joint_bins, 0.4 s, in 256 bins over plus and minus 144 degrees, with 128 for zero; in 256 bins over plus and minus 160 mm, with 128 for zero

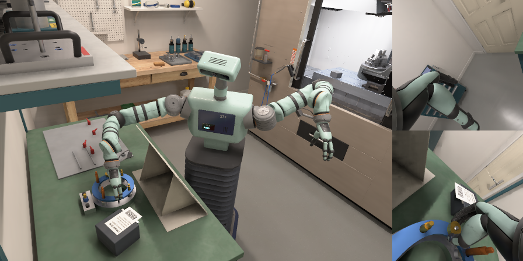R joints 49 72 -34 95 99 -69 18, 562 -320 76, 0 0 -100, 87 50 0, 22, tips 10 22 104, 21 56 106, 6 58 105. L joints 77 141 -50 128 127 -80 67, 330 449 304, 0 0 -100, -91 -42 0, 81, tips 13 10 103, 18 -89 104, 3 -90 105. Torso joints 226. Base. Camera 1303 157 882, -85 -18 -50, -24 97 5

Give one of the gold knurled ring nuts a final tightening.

129 129 125 132 119 126 148 18 129 133 125 128 126 127 127 125 126 128 128 128 128 128 128 128 255 128 128 128 128 128 128 128 128 128 128 128 128 128
